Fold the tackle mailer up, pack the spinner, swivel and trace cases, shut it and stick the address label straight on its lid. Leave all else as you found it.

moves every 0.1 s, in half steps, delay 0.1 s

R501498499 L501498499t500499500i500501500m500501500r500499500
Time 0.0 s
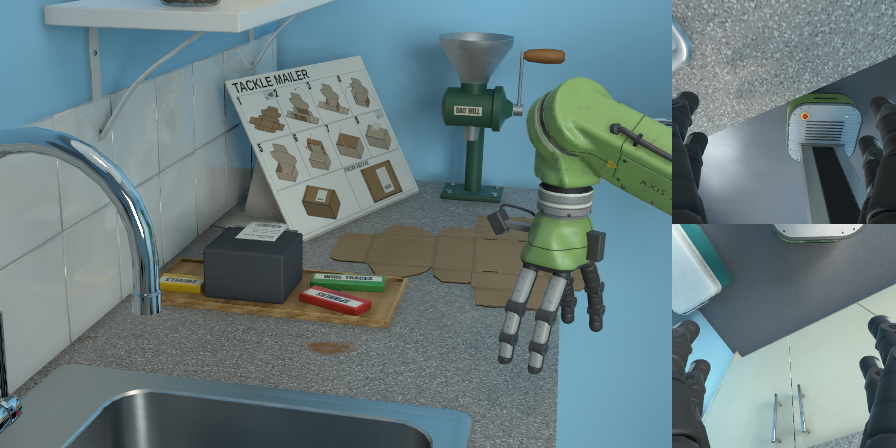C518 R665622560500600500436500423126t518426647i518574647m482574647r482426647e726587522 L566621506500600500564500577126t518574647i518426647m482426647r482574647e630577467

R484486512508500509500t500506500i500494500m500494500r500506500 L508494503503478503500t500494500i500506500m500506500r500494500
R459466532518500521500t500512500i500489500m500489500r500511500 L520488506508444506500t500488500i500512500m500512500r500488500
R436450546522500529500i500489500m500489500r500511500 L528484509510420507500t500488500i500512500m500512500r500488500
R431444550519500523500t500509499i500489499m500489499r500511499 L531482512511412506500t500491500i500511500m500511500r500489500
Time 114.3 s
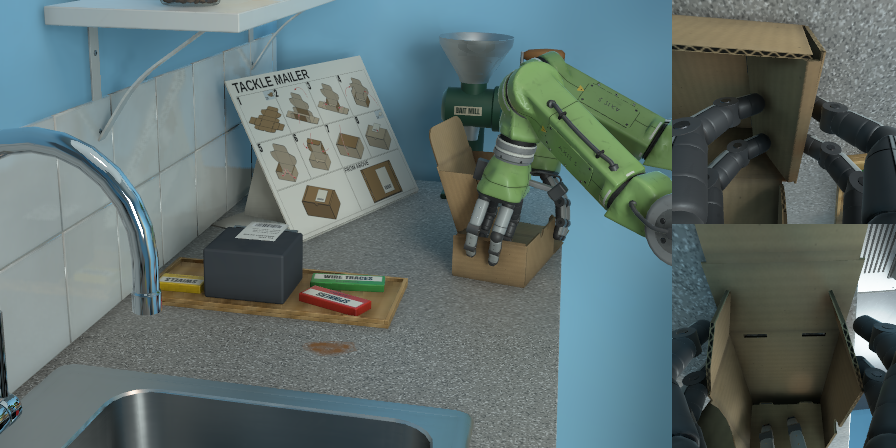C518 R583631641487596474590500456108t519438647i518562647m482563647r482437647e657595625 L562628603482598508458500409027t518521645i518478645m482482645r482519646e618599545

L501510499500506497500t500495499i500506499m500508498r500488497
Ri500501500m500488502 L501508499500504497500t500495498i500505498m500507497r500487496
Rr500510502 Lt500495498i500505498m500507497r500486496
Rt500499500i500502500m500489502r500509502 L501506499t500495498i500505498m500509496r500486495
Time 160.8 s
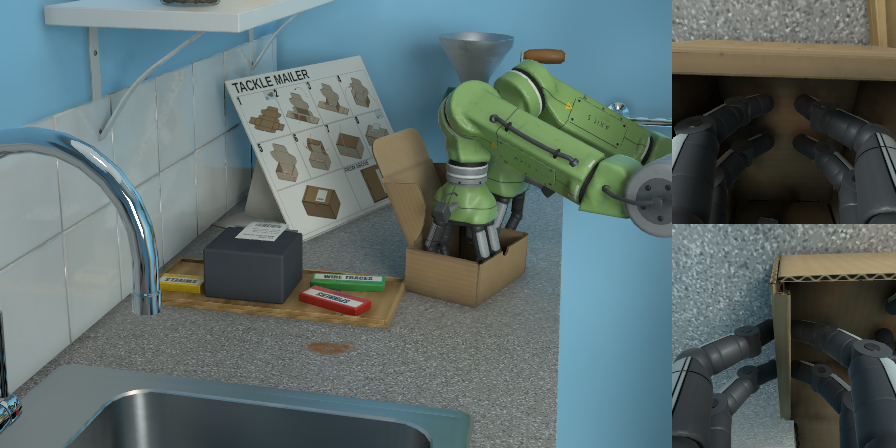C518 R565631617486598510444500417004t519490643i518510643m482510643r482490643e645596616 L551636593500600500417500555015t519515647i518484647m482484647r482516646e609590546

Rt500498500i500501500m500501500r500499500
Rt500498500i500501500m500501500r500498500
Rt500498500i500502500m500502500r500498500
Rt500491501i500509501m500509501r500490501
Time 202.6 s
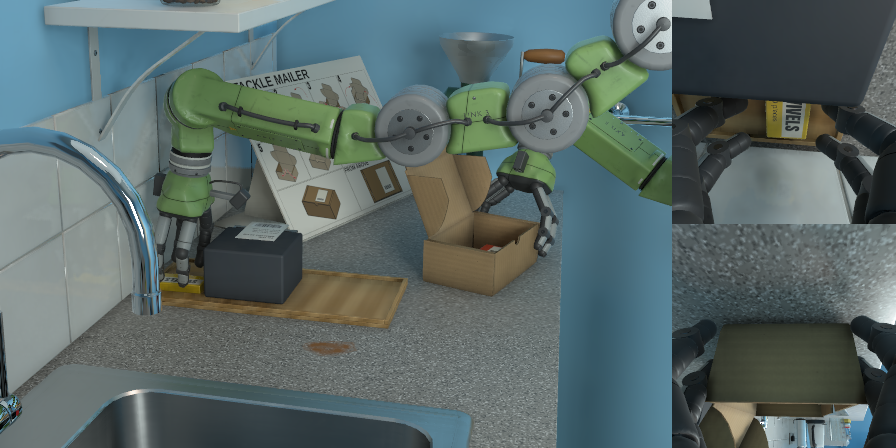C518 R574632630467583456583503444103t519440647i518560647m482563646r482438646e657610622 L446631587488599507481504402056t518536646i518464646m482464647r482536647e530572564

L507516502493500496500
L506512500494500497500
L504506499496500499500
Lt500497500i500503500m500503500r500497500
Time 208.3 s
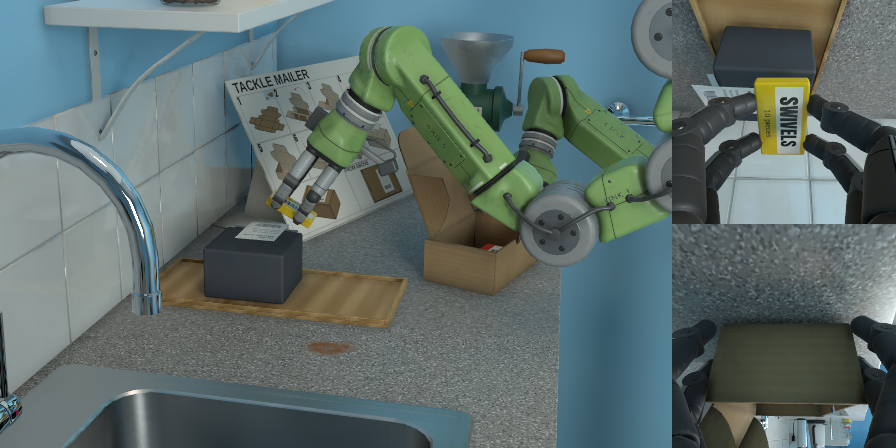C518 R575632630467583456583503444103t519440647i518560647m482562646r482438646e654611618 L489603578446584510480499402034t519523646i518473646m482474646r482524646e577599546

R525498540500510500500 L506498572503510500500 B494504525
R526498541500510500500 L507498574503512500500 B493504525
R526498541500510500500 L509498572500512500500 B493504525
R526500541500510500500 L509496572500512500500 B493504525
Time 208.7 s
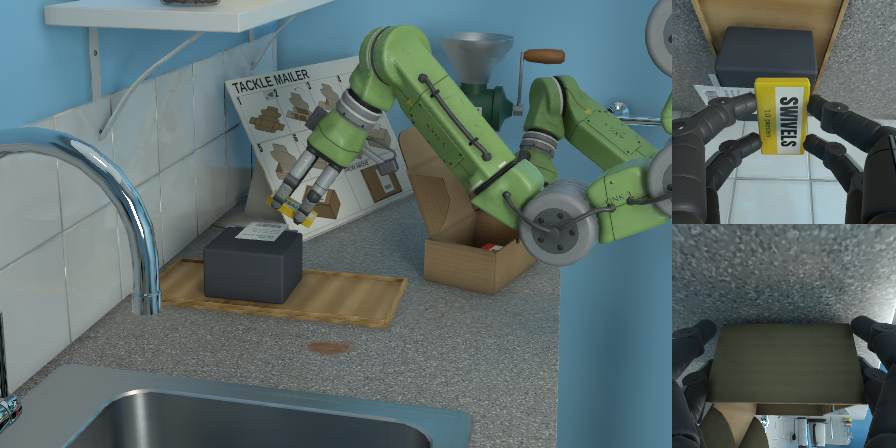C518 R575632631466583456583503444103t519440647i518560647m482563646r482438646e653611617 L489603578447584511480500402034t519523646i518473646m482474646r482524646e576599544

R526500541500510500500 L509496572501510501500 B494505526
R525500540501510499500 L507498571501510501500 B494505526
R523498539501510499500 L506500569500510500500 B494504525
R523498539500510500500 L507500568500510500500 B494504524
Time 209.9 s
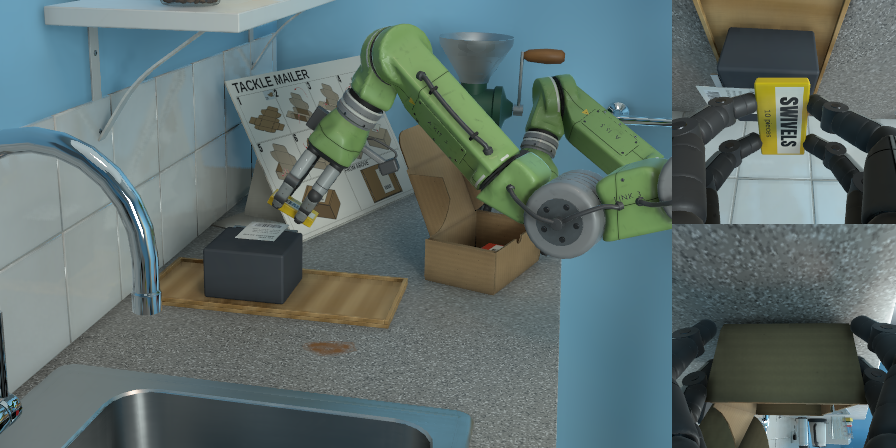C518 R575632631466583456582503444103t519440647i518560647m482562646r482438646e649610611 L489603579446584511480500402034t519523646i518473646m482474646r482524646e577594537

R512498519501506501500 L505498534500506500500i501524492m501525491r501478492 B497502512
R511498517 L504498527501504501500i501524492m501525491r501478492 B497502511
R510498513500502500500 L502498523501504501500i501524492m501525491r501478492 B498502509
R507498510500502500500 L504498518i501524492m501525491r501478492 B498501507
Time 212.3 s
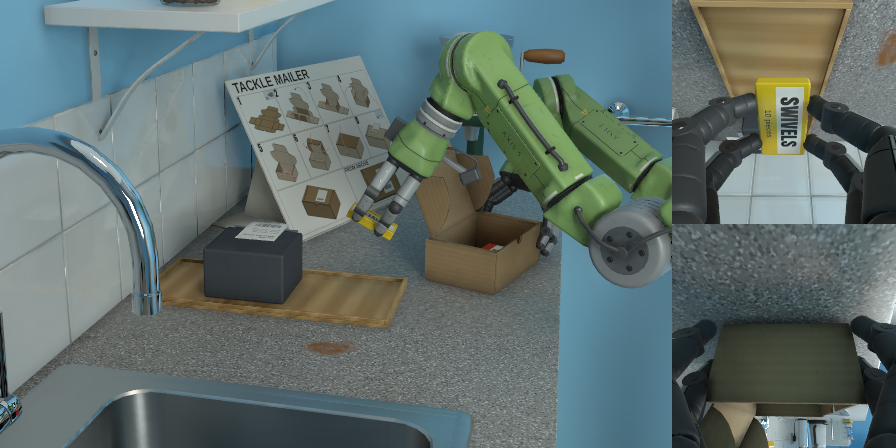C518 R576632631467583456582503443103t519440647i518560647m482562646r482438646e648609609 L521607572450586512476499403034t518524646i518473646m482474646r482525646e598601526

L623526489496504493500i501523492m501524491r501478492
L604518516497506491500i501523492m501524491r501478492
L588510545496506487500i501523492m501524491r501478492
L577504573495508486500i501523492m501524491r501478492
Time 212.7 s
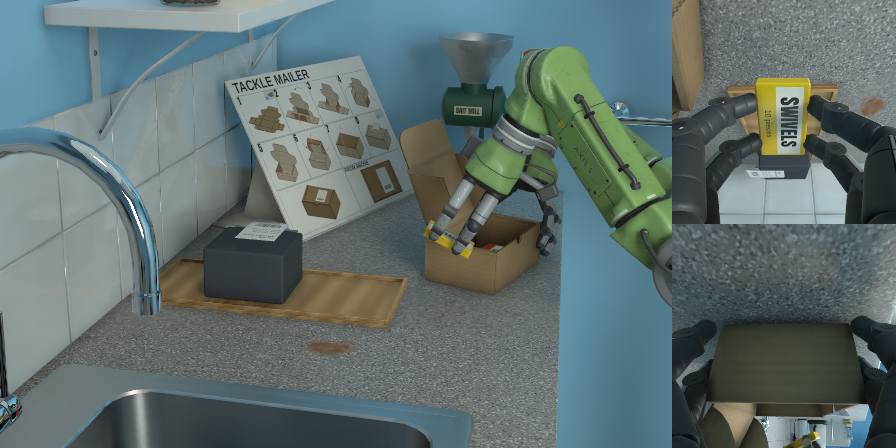C518 R575632631467584456582503443103t519440647i518560647m482563646r482438646e648609609 L546611570454588512473499404034t518524646i518473646m482474646r482525646e613604516

Re500502500 L572500592493512484500i501523492m501524491r501478492e492458541
L569500603492516480500i501523492m501524491r501478492
L565504607492520474500i501523492m501524491r501478492
L548510601491524470500i501523492m501524491r501478492
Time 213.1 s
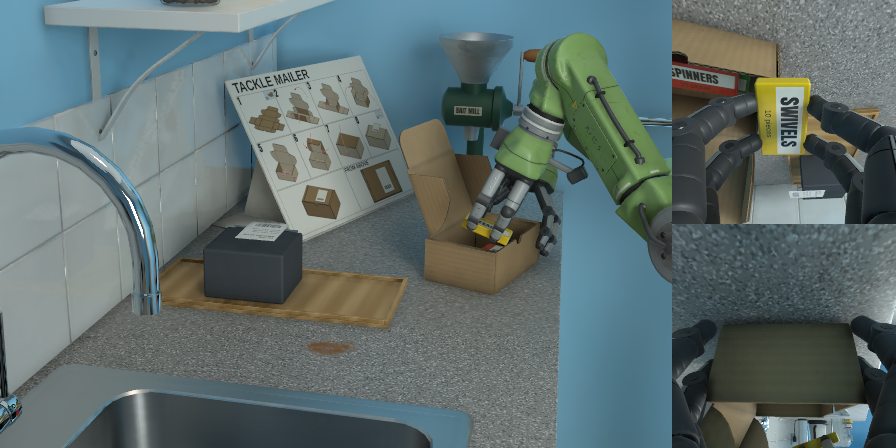C518 R575632631467584456582503443103t519440647i518560647m482563646r482438646e648609609 L561612588465593510465497406034t518524646i518473646m482474646r482525646e612596524

L527516591489526469500
L496536571492524472500
L471558550493518476500
L468562528496512484500
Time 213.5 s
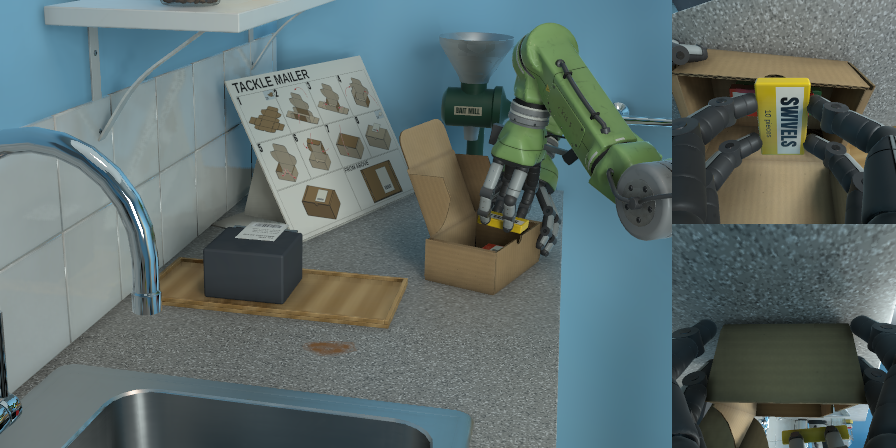C518 R575632631467584456582503443103t519440647i518560647m482563646r482438646e648609609 L567617607486599506450498414034t518524646i518473646m482474646r482525646e605589540

L483552511
L494536500
L500522497
L501510496
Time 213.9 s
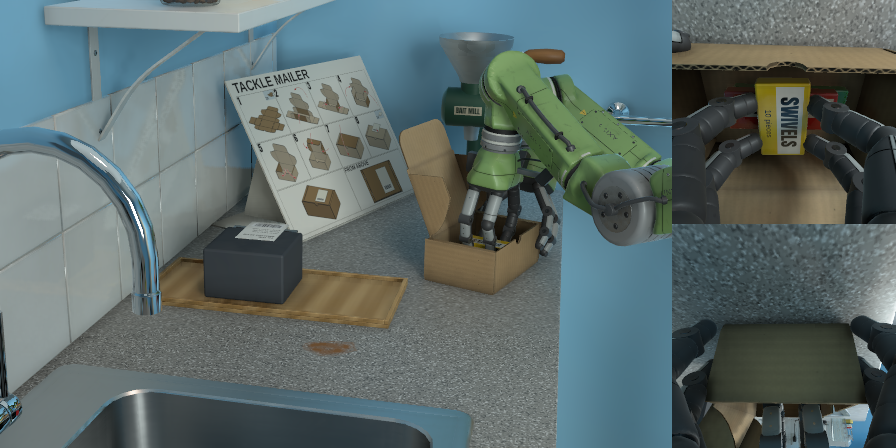C518 R575632631467584456582503443103t519440647i518560647m482562646r482438646e648609609 L563629611493600504445500416034t518524646i518474646m482474646r482525646e601594544

hold
hold
Lt500487496i501520494m501521493r501481494
Lt500494498i500508498m500509498r500492498
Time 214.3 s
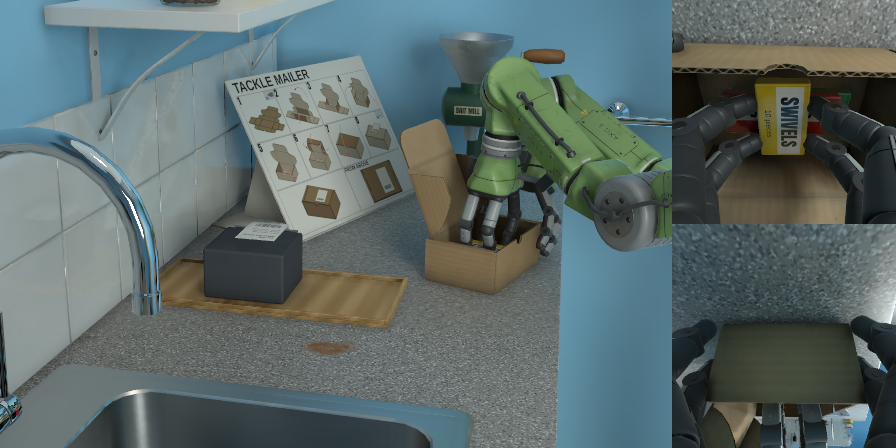C518 R575632631467584456582503443103t519440647i518560647m482563646r482438646e648609609 L563629611493600505445500416034t518524646i518474646m482474646r482525646e601595544

Lt500501500i500499500m500499500r500501500
Lt500501500
Lt500501500i500498500m500498500r500501500
Lt500502500i500498500m500498500r500502500
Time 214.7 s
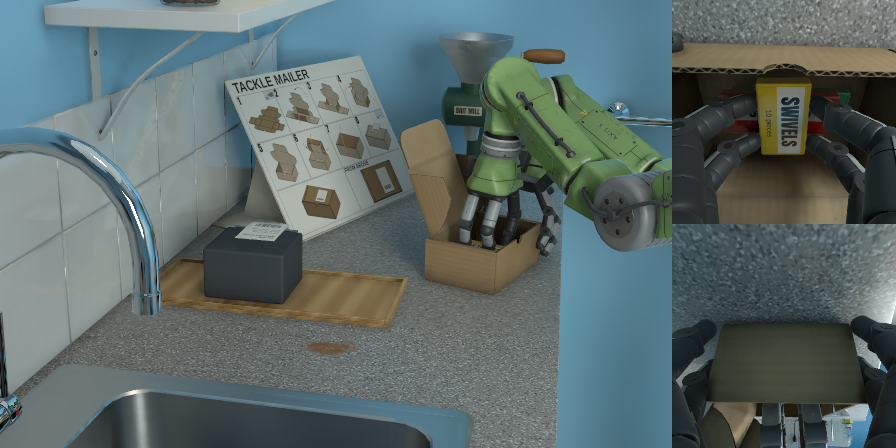C518 R575632631467584456582503443103t519440647i518560647m482563646r482438646e648609609 L563629611493600505445500416038t518526647i518472646m482473646r482527647e601595544

Lt500505500i500495500m500496500r500505500
Lt500507500i500492501m500495500r500506500
L501500499t500505500i500491501
Li500491501
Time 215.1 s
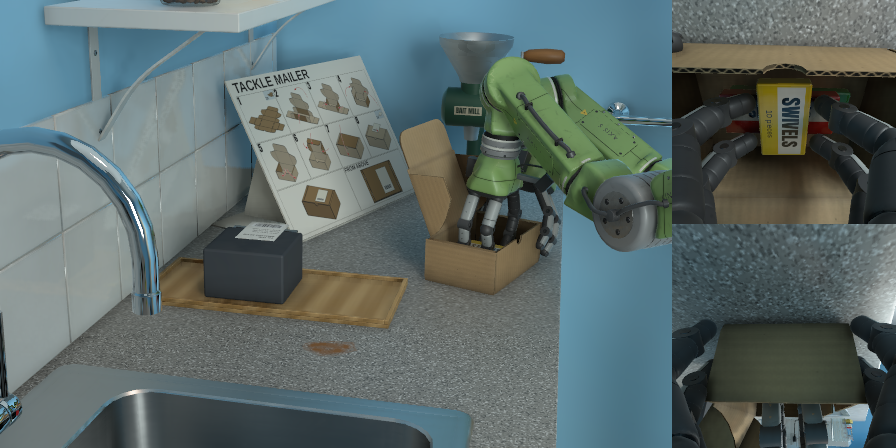C518 R575632631467584456582503443103t519440647i518560647m482563646r482438646e648609609 L563629611493600505445500416047t518532647i518469646m482469647r482531647e601595544

Li500493501
hold
Li500496501
hold
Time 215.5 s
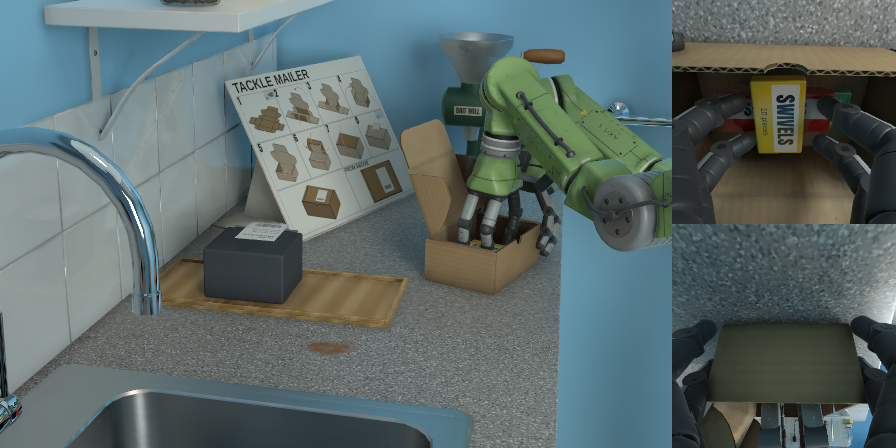C518 R575633631467584456582503443103t519440647i518560647m482563646r482438646e648609609 L563629611493600505445500416054t518533647i518463646m482467646r482533647e601595544

Li500498501
hold
Li500499501
L501492496
L501478496t500498500i500500501m500501500r500498500
L509450492503512506500t500495500i500508500m500505500r500495500
L519422488504528510500i500513499
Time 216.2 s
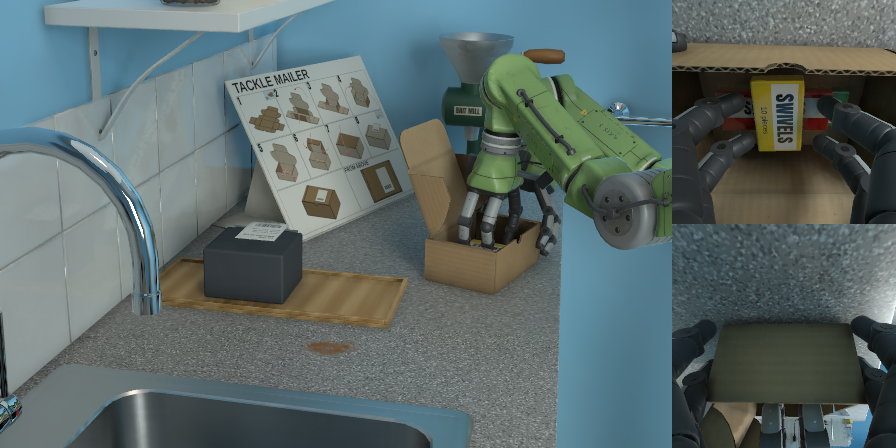C518 R575632631467584456582503443103t519440647i518560647m482563646r482438646e648609609 L563627611493600505445500416055t518533647i518462647m482467646r482533647e601594544

L520408486501548518500t500495500i500513499m500505500r500495500
L516406488500566525500t500495500i500506499m500505500r500495500
L509408489497578531500i500504500m500505500r500495500
Re499502501 L503410492497582534500t500496499i500506499m500506499r500494499e524448471
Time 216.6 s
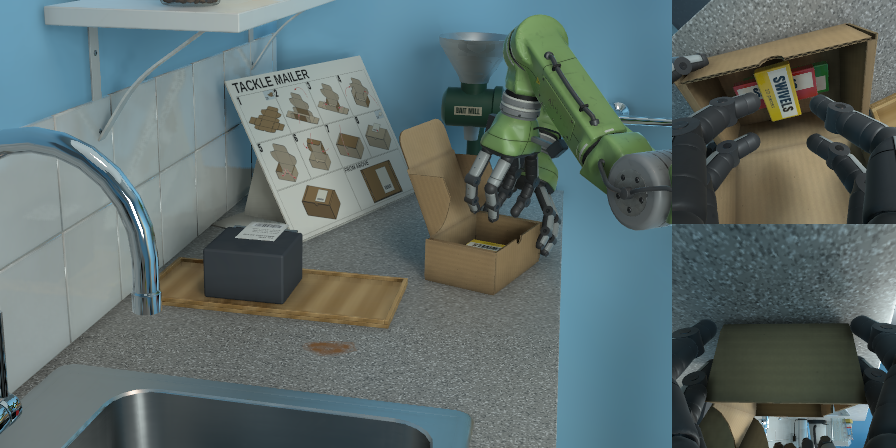C518 R575632631467583456582503443103t519440647i518560647m482563646r482438646e648609609 L566610609483598510422493437036t518526647i518474647m482473646r482527647e605586541

L493418498494580534500t500499500i500501500m500501500r500499500e513464485
L480424508491574534500i500501500m500501500r500499500e501482507
L453432526490568535500i500499500e485488531
L429434544488564537500
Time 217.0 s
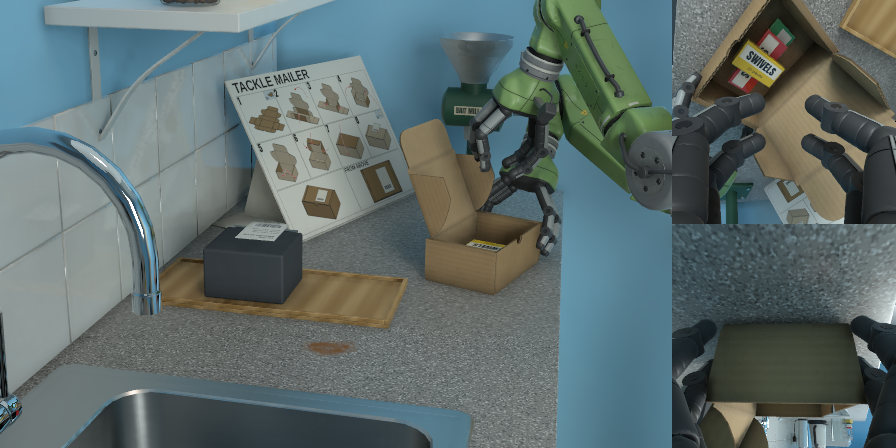C518 R575632631467584456582503443103t519440647i518560647m482563646r482438646e648610610 L564593609469593520405471488031t518524646i518477646m482476646r482524646e608579538

L410444554488558537500
L406452558488554534500
L410468554490544530500
L421482548493532524500
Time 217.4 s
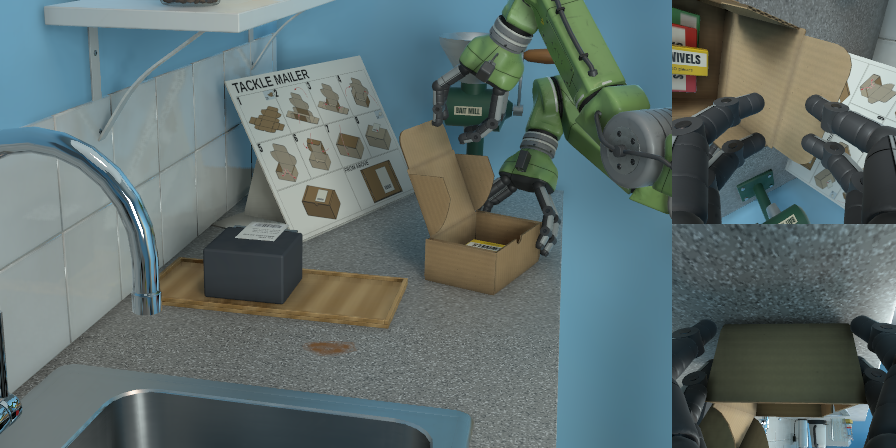C518 R575632631467584456582503443103t519440647i518560647m482563646r482438646e648610610 L547582620457586527419450531031t518524647i518477646m482477646r482523647e601574547

L449494530497518514500
L480498511500508506500
L499500499
hold
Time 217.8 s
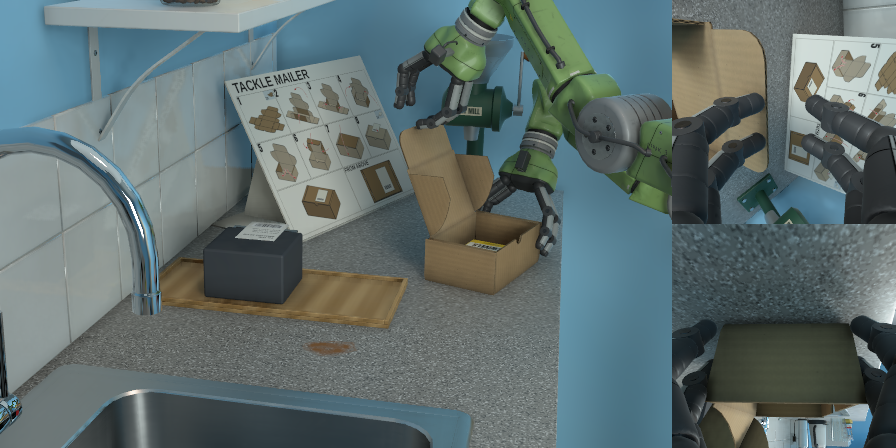C518 R575632631467584456582503444103t519440647i518560647m482563646r482438646e648610609 L535579627453583531431444545031t518524647i518477646m482477646r482523647e596572553

hold
L500500497
hold
L497502494
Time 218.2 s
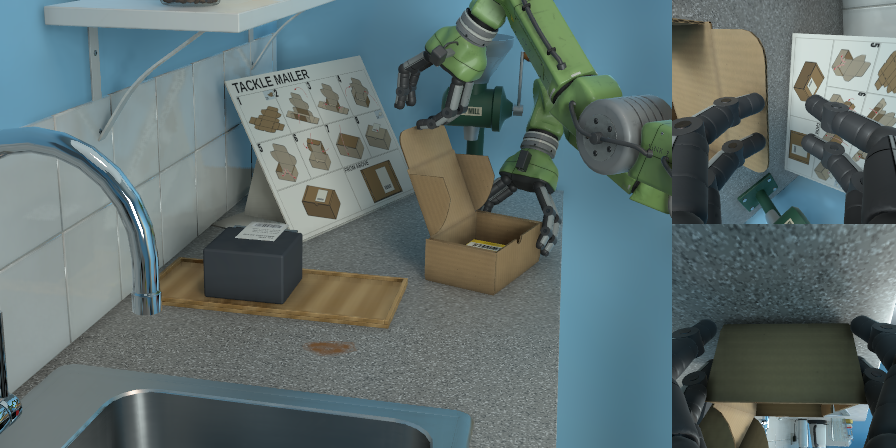C518 R575632631467584456582503443103t519440647i518560647m482563646r482438646e648610609 L535579627452582531431443545031t518524647i518477646m482477646r482523647e596572552

hold
hold
hold
R501500499t500502500i500498500m500477502r500523502 L509522497501500501500t500497500i500502500m500502500r500497500
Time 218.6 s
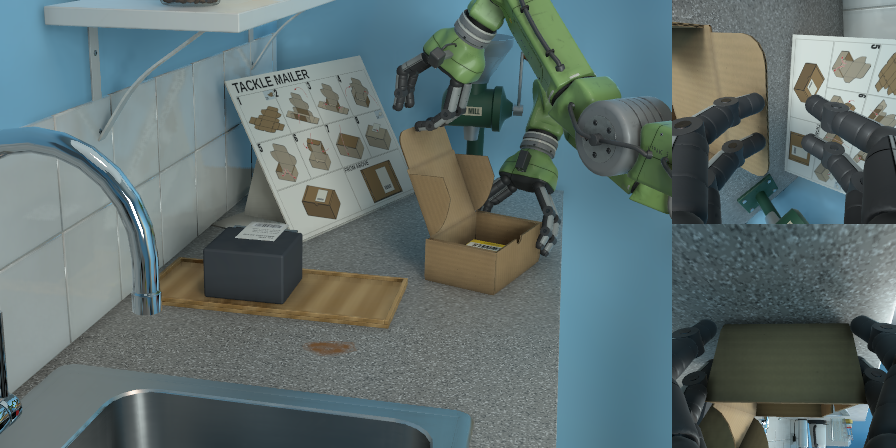C518 R575632631467584456582503443103t519440647i518560647m482563646r482438646e648610609 L535580627452582531431443545031t518524647i518477646m482477646r482523647e596572552

R501502499t500504501i500493501m500486502r500514502 L513544499t500495500i500504500m500504500r500495500
Rt500510501i500483501m500480502r500520502 L514546495i500504500m500504500r500495500
Rt500517501i500474501m500470502r500529502 L511530492t500495500i500504500m500504500r500495500
Rt500516500i500476499m500467501r500532501 L509516492t500495500i500504500m500504500r500495500
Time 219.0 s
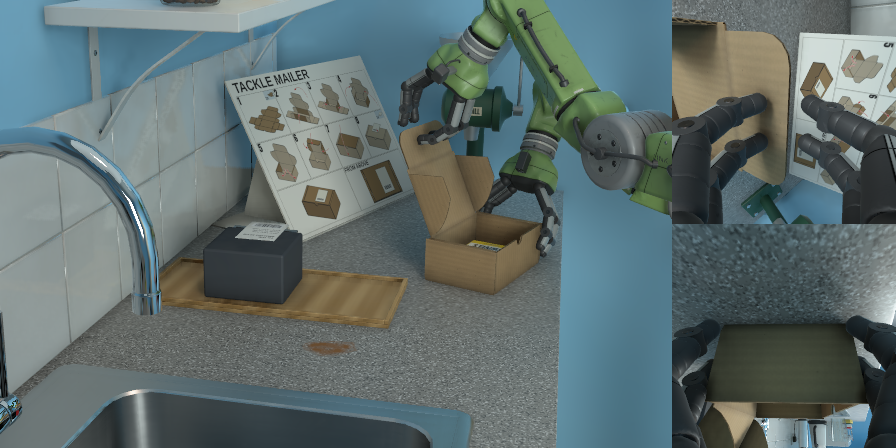C518 R575633631467584456582503443093t519444647i518554647m482563646r482438646e648610609 L537586627452582532431443545024t518520646i518480646m482480646r482520647e598577550

Rt500492499i500513499m500495500r500504500 Lt500495500i500504500m500504500r500495500
Ri500521499m500494500r500505500 Lt500499499i500501500m500500501r500498499
R500498497m500492500 Lt500492497i500509497m500509497r500490496
Rm500491501r500507501 Lt500486494i500518493m500518493r500481492
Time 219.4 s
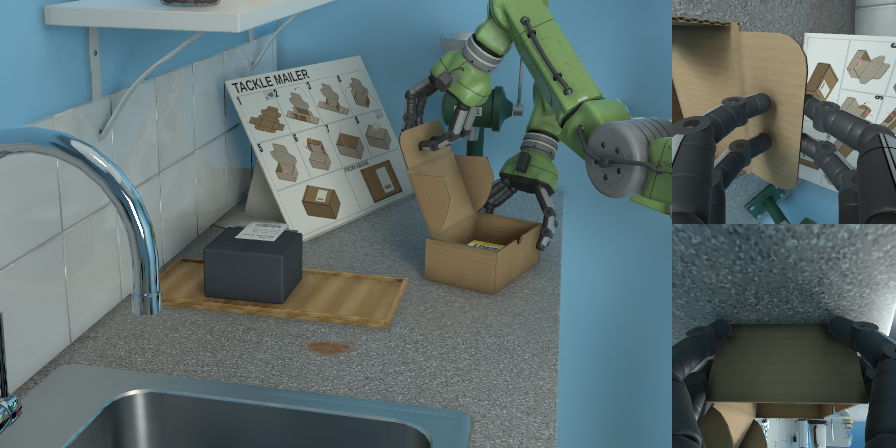C518 R575633631467584456582503443086t519447647i518549648m482564646r482437646e648610609 L538588626452582532432442545020t518518647i518482647m482482647r482517647e598579549

Rm500490501r500508501 L501502496501500504500t500482492i500523489m500523489r500476489
Rm500489502r500509502 L509508492510500516500i500520491m500520491r500479490
Rm500488502r500510502 L516516488519500529500i500516492m500516492r500482491
Rm500487502r500512502 L521526485524500536500t500490495i500513494m500513494
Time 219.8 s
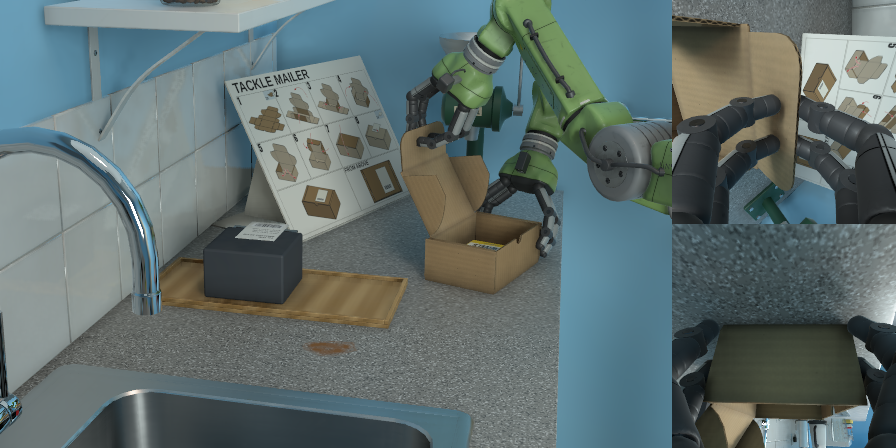C518 R575633631467584456582503443099t519442647i518558647m482563645r482437645e648610609 L538589626449579533434439543004t518511644i518491643m482491643r482510644e600581547

Rm500486502r500513502 L520536483522500534500t500491496i500511495m500512495
Rr500514502 L516546488519500531500
Rm500485502r500515502 L510550490519500529500
Rm500484503r500516503 L507550493517500526500r500486494
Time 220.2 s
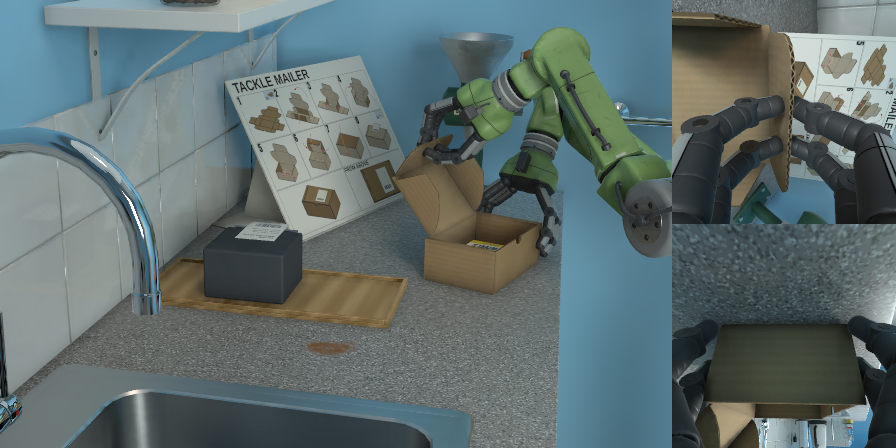C518 R575633631467584456582503443100t519442647i518558647m482562645r482436645e648610609 L541594624433559544450420533000t518508643i518493642m482493643r482508643e609596535

Rr500517503 L504550496514500523500t500494498i500511495r500487494
Rm500482503r500518502 L501546496511500520500m500512494
Rm500481502r500519502 L499542499511500517500
Rm500480502r500520502 L497536500511500514500r500488495
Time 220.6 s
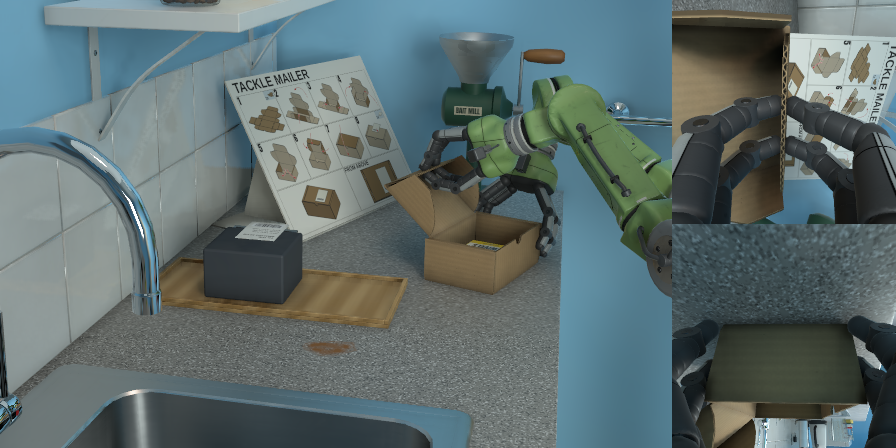C518 R575633631467584456582503443100t519442647i518558647m482563646r482437646e648610610 L542603624424543549464410524000t518507642i518493643m482493643r482507642e614604525

Rm500479502r500520502 L497532500508500511500i500512494
Rm500478502r500521502 L499520499
Rr500522502 L503508497t500496498i500509495m500509495r500491496
Rm500477502r500523502 L507488493494500491500t500499500i500503499m500503499r500497499
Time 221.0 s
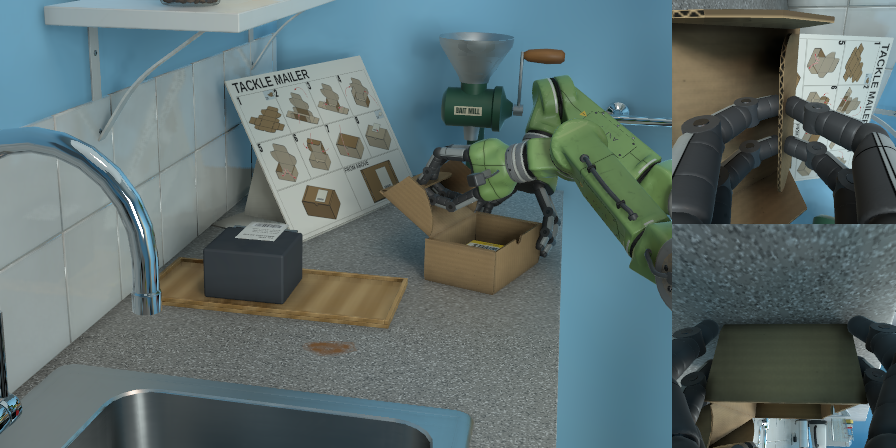C518 R575633631467584456582503443100t519442647i518558647m482563646r482438646e648610610 L541608624421534551472406518000t518507642i518492643m482492643r482507642e615607522

Rm500476502 L514474489488500484500t500501500i500499500m500499500r500501500
Rm500475502r500524502 L519460485485500479500t500502500i500499500m500499500
Rm500474502r500525502 L523454483483500474500t500502500i500499499m500499499r500502500
Rm500473501r500526501 L526452481483500474500t500502500i500498499m500498499r500502500
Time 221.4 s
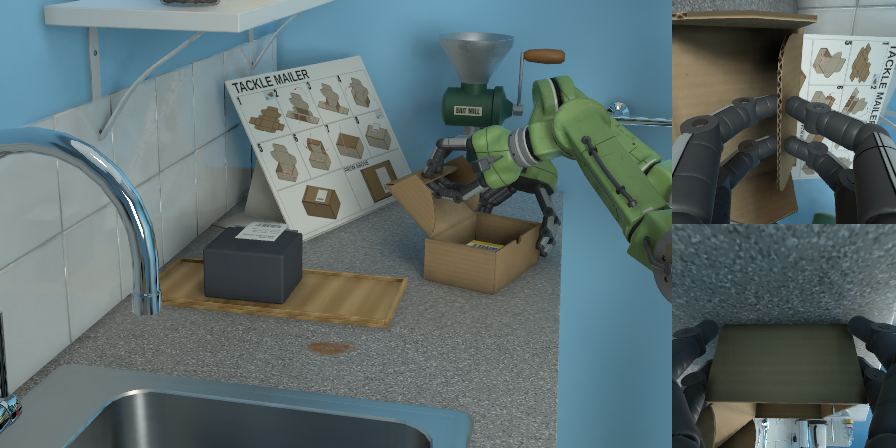C518 R575633631467584456582503443100t519442647i518558647m482563646r482438646e648610610 L543604622425544549464410524002t518508643i518491644m482491644r482508643e615605524

Rm500472501 L529454481485500476500t500507501i500493500m500493500r500507501
Rm500471501r500527501 L530456479485500479500t500518503i500485503m500485503r500517503
Rr500528501 L530458479485500479500t500519503i500483503m500483503r500523503
Rm500470501r500529501 L530458479486500480500i500486503m500486503r500518503
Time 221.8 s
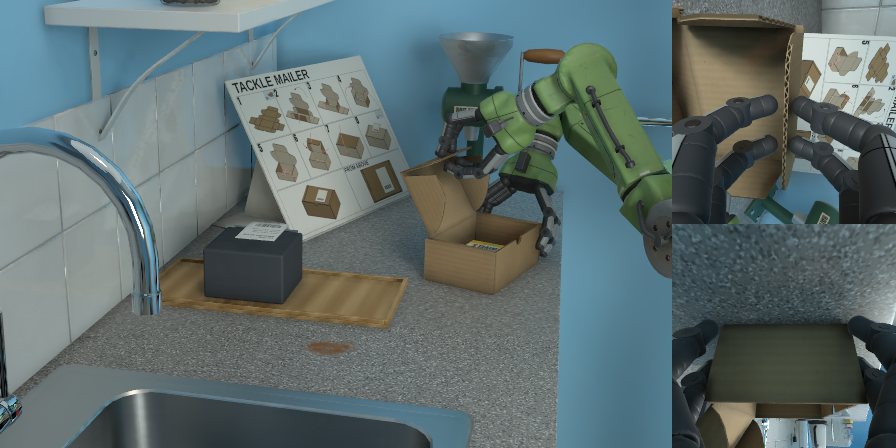C518 R575633631467584456582503443100t519442647i518558647m482563646r482438646e648610610 L549595619434561544449421534015t518516644i518485644m482485644r482515644e613597529

Rm500469500 L530458479488498479500t500506501r500508501
Rm500468500r500530501 L531460478486498477500i500496501m500496501
Rr500531501 L530464479486500480500i500498500m500498500r500499500
Rm500467500r500532501 L519478485490500487500
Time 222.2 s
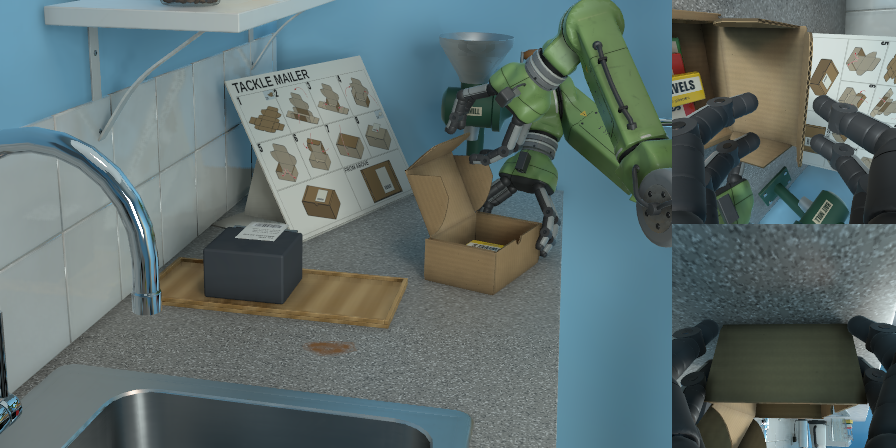C518 R575633631467584456582503443100t519442647i518558647m482562646r482438646e648610610 L556587614444574537438433540042t518530646i518472647m482472647r482531646e611588534

Rm500466500 L507492493i500499500
Rm500465500r500533501 Lm500499500
Rr500534501
Rm500464499r500535500
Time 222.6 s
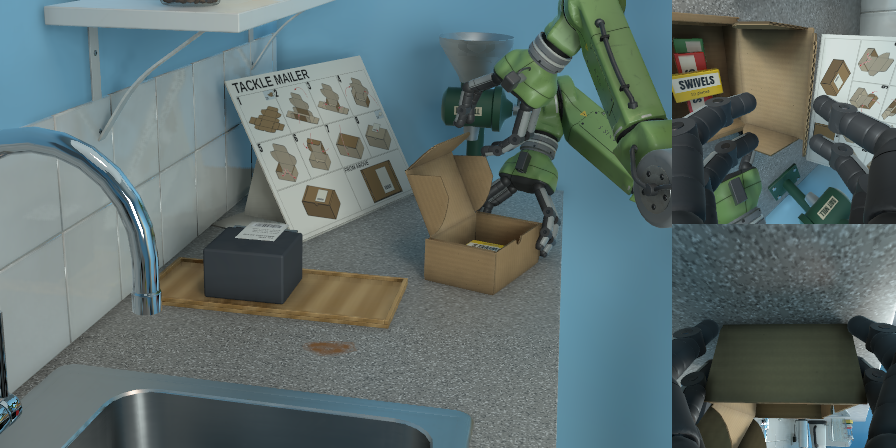C518 R575633631467584456582503443100t519442647i518558647m482562646r482438646e648610609 L558585613448579533434438543043t518530646i518470647m482470647r482530646e610584536

Rm500463499
R501498496m500462499r500536500 L503498497
Rr500537500 L503496497
Rm500461499r500538500
hold
Rm500460499r500539499
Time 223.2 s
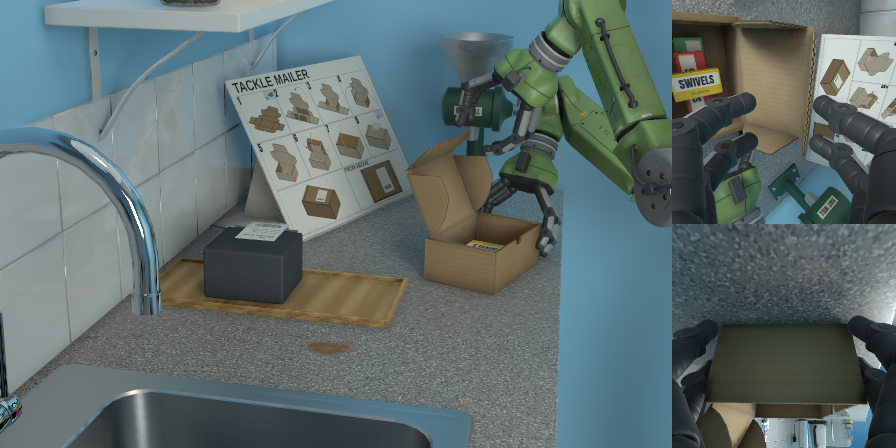C518 R575633631467584456582503443100t519442647i518558647m482562646r482438646e648610609 L558584613448579533434438543043t518530646i518470647m482470647r482530646e611584536

Rr500540499
Rm500459499 L490490507500500497500
Rr500541499 L466474525496502493500
Rr500542499 L446464539492502489500
Rm500458499 L439464543490500484500
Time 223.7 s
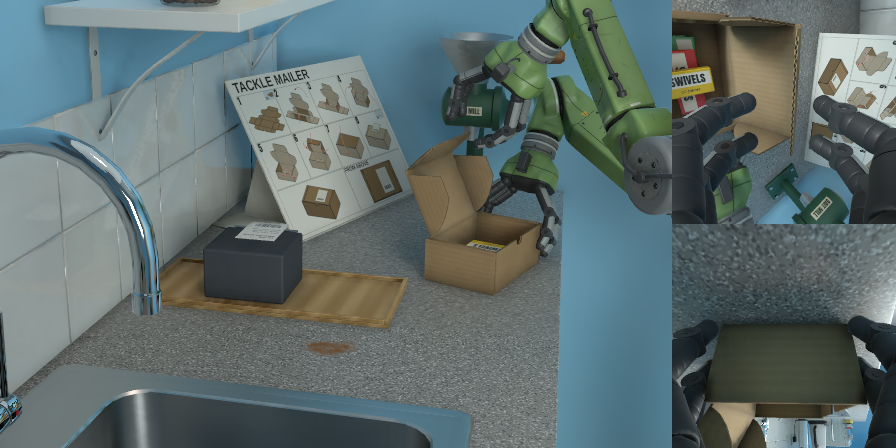C518 R575633631467584456582503443100t519442647i518558647m482562646r482438646e648610609 L552580617452582531432443546043t518530646i518470647m482470647r482530646e605578543

Rr500543499 L443478539489500480500
Rm500457499 L449492533486500477500
Rm500456498r500544498 L464510521488500479500
L487524507492502486500
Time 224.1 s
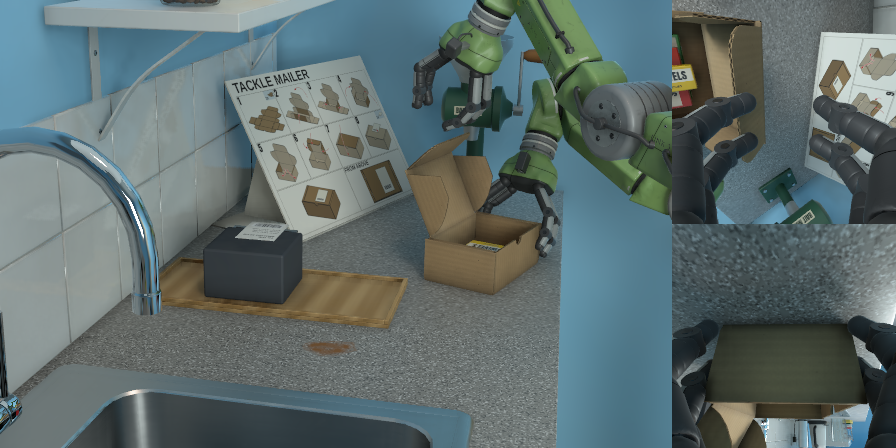C518 R575633631467584456582503443100t519442647i518558647m482562646r482438646e648610609 L542579625465591523424458550043t518530646i518470647m482470647r482530646e595565554

Rr500545498 L514530486496502493500
Rm500455498 L541522471
L560516458e536522460
L569514453
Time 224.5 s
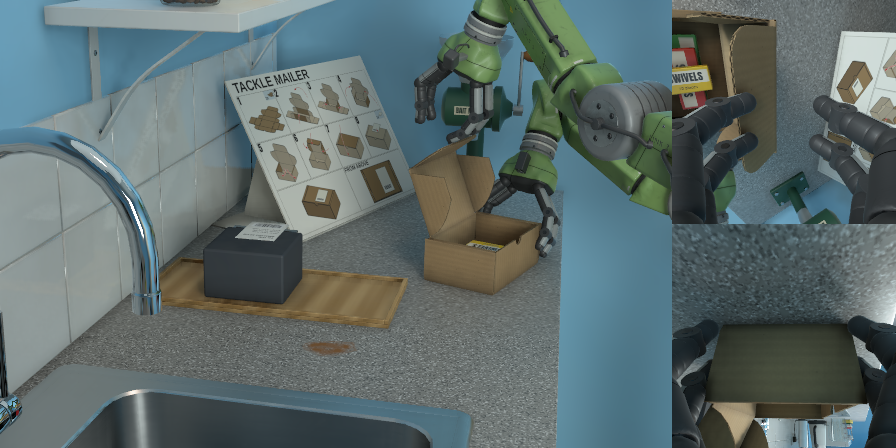C518 R575633631467584456582503443100t519442647i518558647m482562646r482438646e648610609 L546584622468592521423462551043t518530646i518470647m482470647r482530646e596567552

L570522452e542532454
Re497500503 L569536453e537548458
Re499496501 L561548457e535554458
R500498497e500494500 L551554464501498501500e532554455
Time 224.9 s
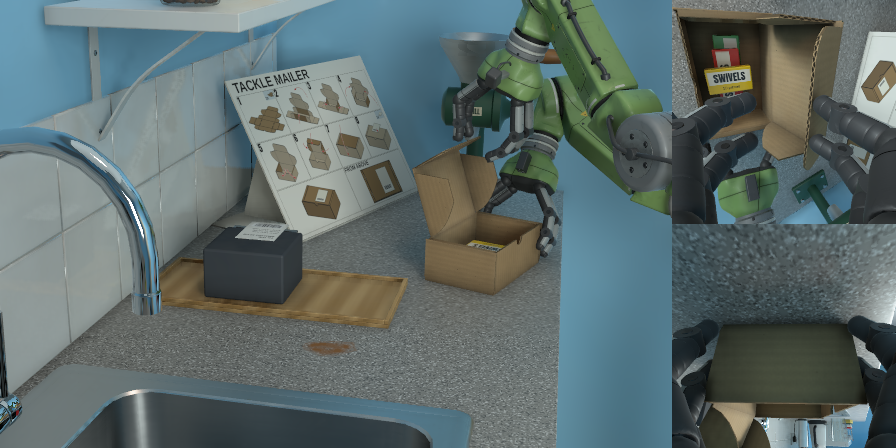C518 R575633631467584456582503443100t519442647i518558647m482562646r482438646e648610609 L560589612468592522423461551043t518530646i518470647m482470647r482530646e605575542

L539562474503500506500
L529566481506500509500
L517564486506500509500
L509560492504500507500r500498500
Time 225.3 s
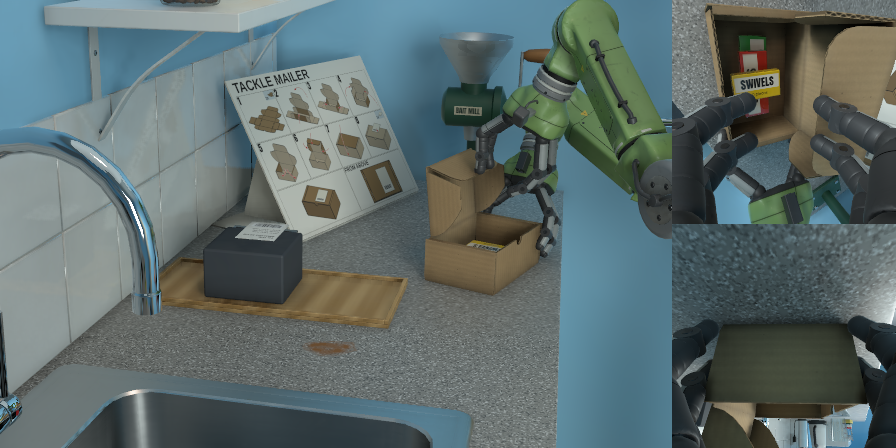C518 R575633631467584456582503443100t519442647i518558647m482562646r482438646e648610609 L567602608463590525425456549043t518530646i518470647m482470647r482531646e611587533

R501498499 L500550497r500499500
L494540503
L493528504499500499500
hold
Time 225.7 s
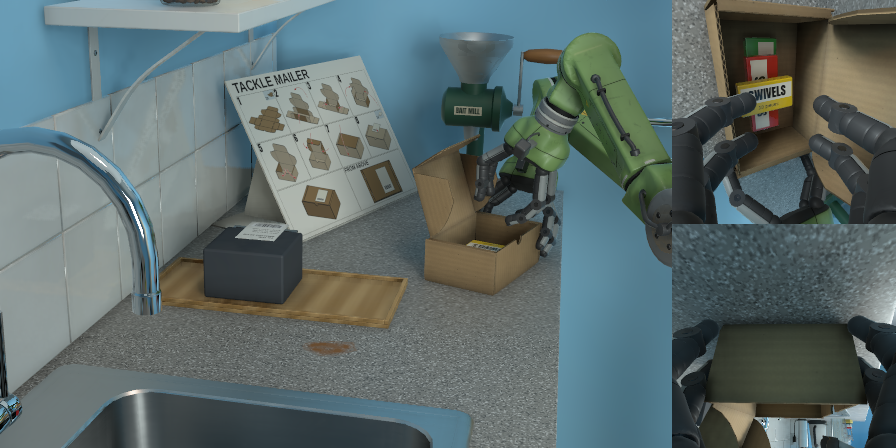C518 R575633631467584456582503443100t519442647i518558647m482562646r482438646e648610609 L567612608461589526426454549043t518530646i518470647m482470647r482530646e613595529

hold
hold
hold
L507464490t500506500i500494500m500494500r500506500
L510428482t500512500i500488500m500488500r500511500
